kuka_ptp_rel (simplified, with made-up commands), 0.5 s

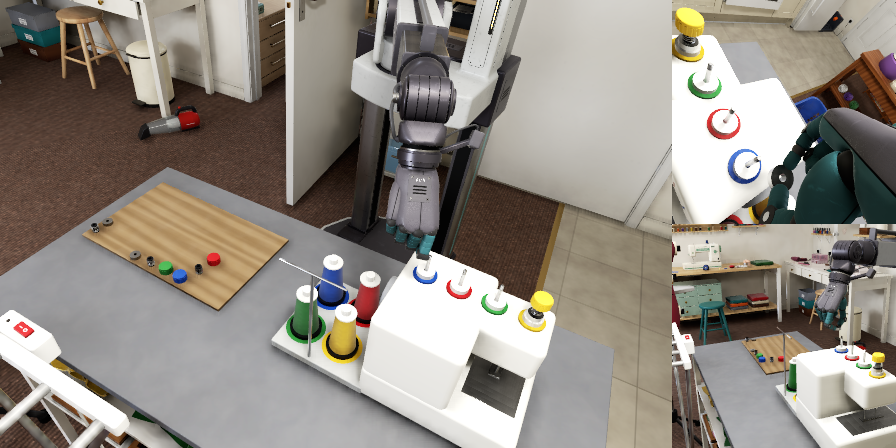R joints -28 96 141 2 -71 -4, 645 338 280, -17 -11 -98, 83 51 -20, 2, tips 18 31 105, 19 63 105, 7 33 71, -8 29 65, -17 31 58. Torso joints 694. Base. Camera 1201 523 798, -65 -39 -65, -56 82 6

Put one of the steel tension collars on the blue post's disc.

PTP_REL {A1 -1.70, A2 -0.80, A3 8.4, A4 -0.75, A5 0.86, A6 1.77}
GRIP(0.2)
